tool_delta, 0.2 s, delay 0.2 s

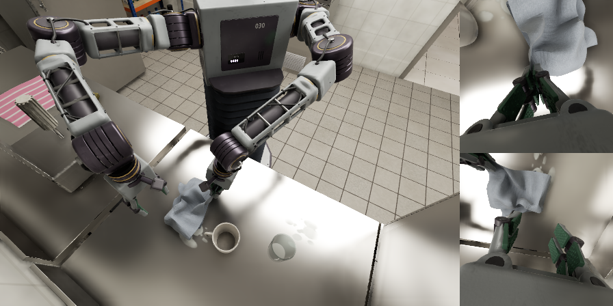R -210 532 218, 5 100 0, -61 3 -79, 64. L -35 650 295, -17 99 0, -88 -15 44, 2. Camera 705, 1 82 57, 100 -2 0

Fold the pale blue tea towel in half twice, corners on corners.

R499493493505508533497 L502505471500499485498
